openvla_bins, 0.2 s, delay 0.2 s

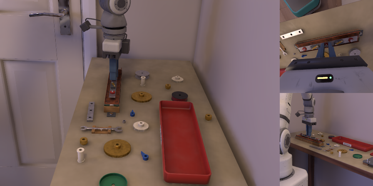R -80 -56 925, -5 88 47, 11 -46 88, 13. Base. Camera 444, 5 -88 -47

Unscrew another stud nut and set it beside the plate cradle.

128 129 128 124 208 170 30 128 128 128
